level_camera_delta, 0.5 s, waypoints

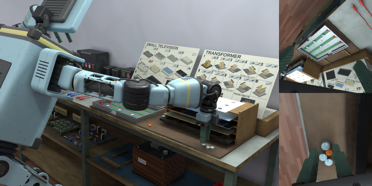R 284 508 1111, 0 100 0, 59 0 81, 27. L -415 179 1669, 44 88 -19, 24 9 97, 110. Base. Camera 1353, 1 28 96, 100 -3 0

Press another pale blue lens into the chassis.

R500522500500501500500 L500500500 B500500500
